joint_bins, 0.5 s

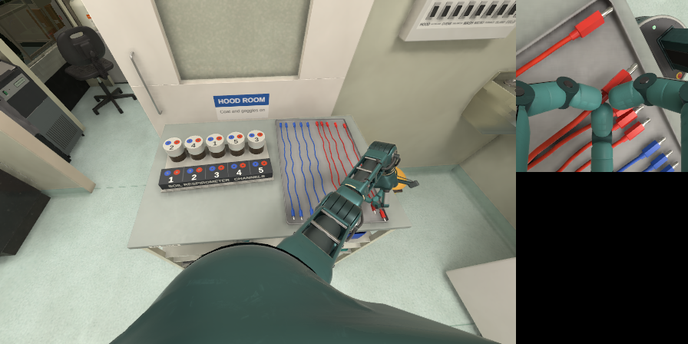R joints 51 51 47 -24 -74 -170, 364 -485 909, -37 4 -93, -36 91 19, 7, tips 0 -10 137, 13 8 134, -8 5 137. Torso joints 686. Base. Head -8 54. Camera 102 -11 1571, 58 -8 -81, -14 -99 0

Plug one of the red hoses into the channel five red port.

119 129 188 112 90 133 0 128 128 128 128 128 128 128 128 128 128 128 128 128 128 128
